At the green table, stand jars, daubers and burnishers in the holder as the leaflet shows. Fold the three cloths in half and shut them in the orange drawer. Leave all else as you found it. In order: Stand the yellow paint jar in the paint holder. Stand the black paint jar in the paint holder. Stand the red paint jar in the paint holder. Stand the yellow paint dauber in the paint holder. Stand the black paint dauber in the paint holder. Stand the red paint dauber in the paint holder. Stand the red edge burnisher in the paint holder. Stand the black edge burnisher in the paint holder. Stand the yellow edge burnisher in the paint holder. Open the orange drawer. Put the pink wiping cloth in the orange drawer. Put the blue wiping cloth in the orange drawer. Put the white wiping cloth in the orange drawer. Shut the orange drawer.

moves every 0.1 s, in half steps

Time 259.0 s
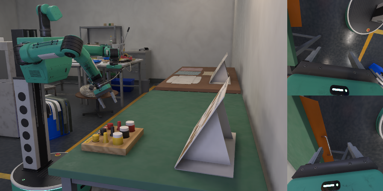C512 R441610677540591488413542526084e405512607 L442587770499600499404499527094e413532858

R424450471509500531513e455450447 L497498501500500500508
R424450471509500531500
R426450472509500531509 L498498499501500498506
R434454474509500528500
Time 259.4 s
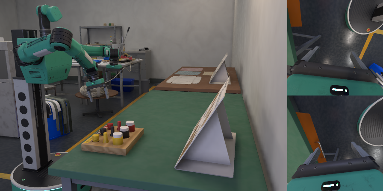C512 R425600671520598494406520528106e395503595 L442587770500600500404500528108e413533858

R445460479507500523504
R460472485506500518500 L498498499
R473482491504500512500
R485492493
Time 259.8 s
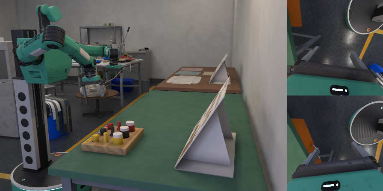C512 R418595668509600498404509528110e388500589 L442587770500600500404500527108e413533858

hold
hold
hold
hold
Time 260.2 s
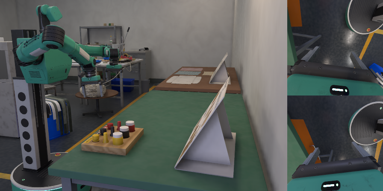C512 R418595668508600498404509528110e388500588 L442587770500600500404500528108e413533858

hold
hold
hold
hold
